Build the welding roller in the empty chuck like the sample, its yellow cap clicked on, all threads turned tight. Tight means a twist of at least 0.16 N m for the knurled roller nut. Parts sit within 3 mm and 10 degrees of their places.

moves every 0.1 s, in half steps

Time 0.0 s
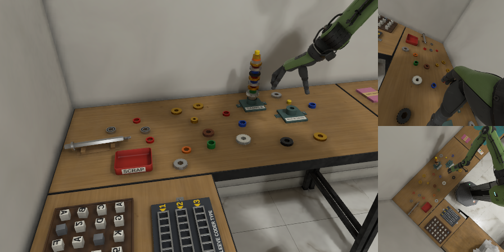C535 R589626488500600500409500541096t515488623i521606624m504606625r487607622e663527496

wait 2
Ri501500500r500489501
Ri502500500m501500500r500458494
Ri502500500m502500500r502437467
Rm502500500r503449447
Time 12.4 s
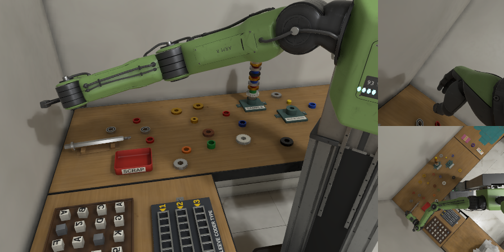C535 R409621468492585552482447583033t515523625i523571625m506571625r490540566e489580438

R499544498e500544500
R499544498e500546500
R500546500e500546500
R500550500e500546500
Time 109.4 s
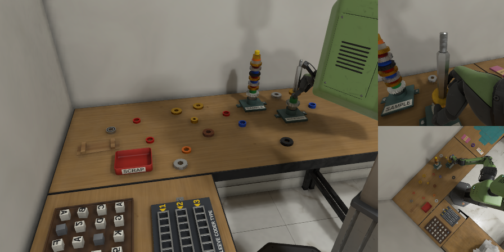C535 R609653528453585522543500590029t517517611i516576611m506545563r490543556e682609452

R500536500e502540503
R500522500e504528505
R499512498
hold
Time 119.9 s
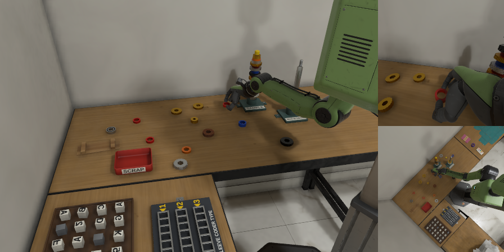C535 R538667531449586497494500600017t518524607i518567608m506545563r490543556e611627450

R500454500r500500501e500456500
R500458500e500456500
R500458500e500456500
R500456500e500456500
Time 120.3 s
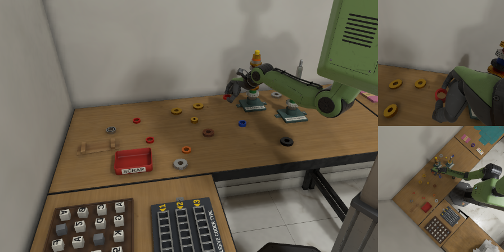C535 R538657531449586497494500600017t518524607i518567608m506545564r490543557e611617450

R500456500e500456500
R499456498e500456500
R499458498e500456500
R500458500e500456500
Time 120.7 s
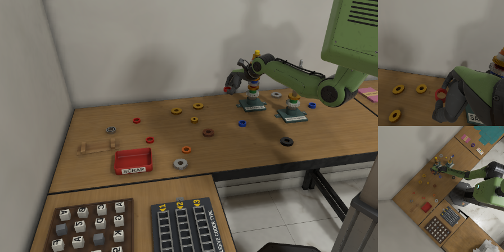C535 R538649530449586497494500600017t518524607i518567608m506545564r490543557e611608450

R500458500e500456500
R500456500e500456500
R500456500e500456500
R500458500e500456500
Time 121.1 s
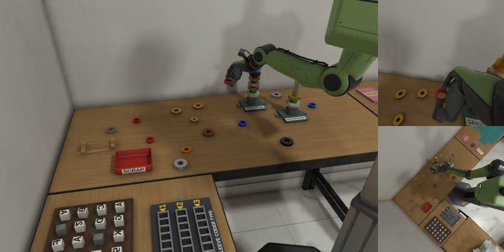C535 R538639531449586497494500600017t518524607i518567608m506545564r490543557e611599450

R500466500e500456500
R500478500e498466501
R500490500
hold
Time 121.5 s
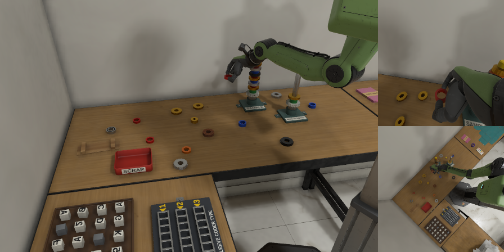C535 R538635530449586497494500600017t518524607i518567608m506545564r490543557e611592450

hold
hold
hold
R518488474494504499500
R539478453490506500500
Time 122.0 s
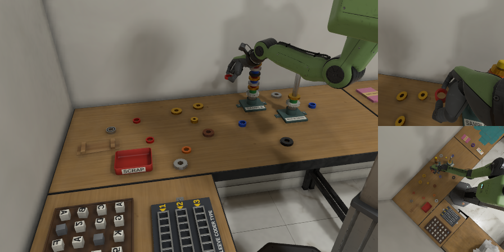C535 R538635530449586497494500600017t518524607i518567608m506545564r490543557e612593448

R569474448490510497500
R588472461494512495500t500503498i501493497
R599470478497512492500t500504498i501492497m500500499r500500499
R600468492499512488500t500505498i501491496
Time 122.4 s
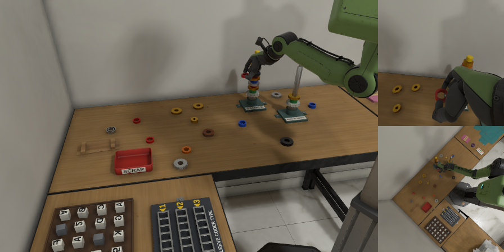C535 R557628520451587496503506600017t518524607i518567608m506545564r490543556e627595441

R599466508499514486500t500506498i501490496
R595462523500516483500t500507497
R585460543503520488500i502489495
R577460559508522494500
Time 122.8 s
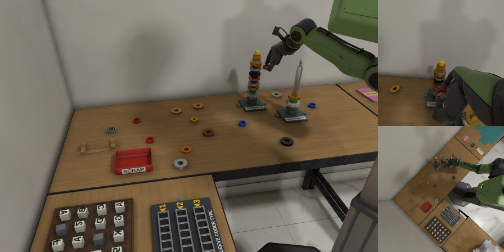C535 R577621525460592502516504599017t518524607i517567608m506545563r490543556e642593446

R574456562515524504500t500506498i502490496
R575450553518524511500t500503498i501493497
R582446523514524512500t500502498i501494497
R585448493509524508500t500502499
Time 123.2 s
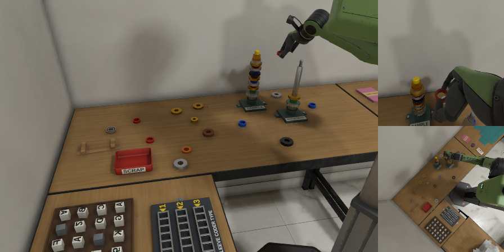C535 R593611535457588519533495594017t518524607i517567608m506545563r490543556e661585454

R578470474502522506500
R565496466498518507500t499503498i501493497
R545516471495510506500t499504498i501492497
R529524478496504505500t499502499i501494498
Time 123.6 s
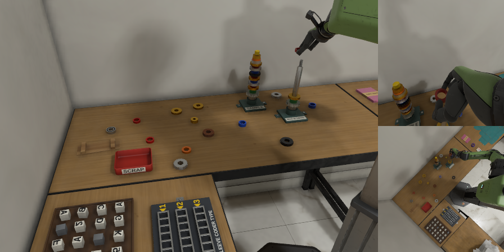C535 R606607530456586524544497590017t518524607i517567608m506545563r490543556e679573454

R515528486497498502500
R507530492498494501500m500500501
R502530496498492501500r500500501
R502530499500492500500
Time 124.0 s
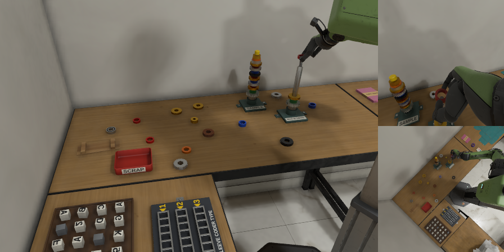C535 R609614527453586521542500591017t517524607i517567608m506545563r490543556e682571451

R500532500500492500500
R500534500500492500500
R500532500500492500500
R500532500500494500500
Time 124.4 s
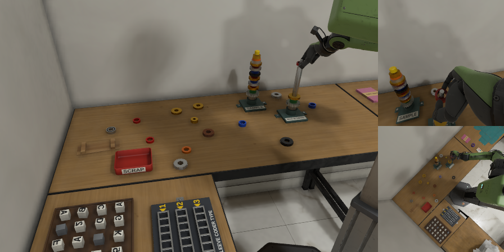C535 R609621527452586519536500593017t517524607i517567608m506545564r490543557e681573449

R500538500500492500500
R498546501500492500500
R498558501500492500500
R500568500500492500500
